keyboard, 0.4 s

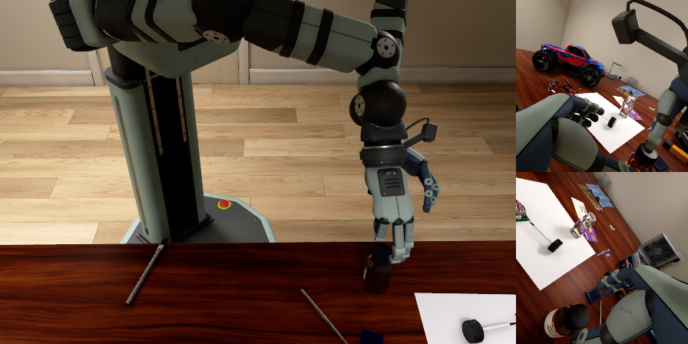R 196 540 479, 1 100 0, 10 0 -100, 59, tips 13 4 105, 20 75 105, 5 76 105, -8 34 56. L 232 537 569, -35 34 -87, -92 5 39, 76, tips 13 5 104, 18 -83 105, 3 -83 105, -11 -84 102. Camera 659, 0 65 76, 100 1 0

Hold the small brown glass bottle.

L> a10 f59 s25 k10 q3 j6
